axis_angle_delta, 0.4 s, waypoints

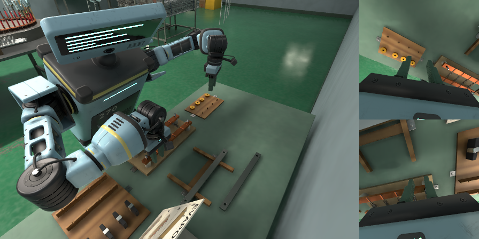R 422 -68 101, 0 0 -100, -1 -100 0, 26. L 386 375 184, 0 0 -100, 25 -97 0, 40. Base. Camera 781 -371 674, -48 59 -65, 78 62 -2

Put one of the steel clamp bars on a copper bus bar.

right position: -0.2 0.0 0.0; rotation: 0.46 -0.88 -0.05 0.1
left position: -0.2 0.0 0.0; rotation: -0.25 -0.95 0.18 0.1
base: 4.0 -1.7 0.0
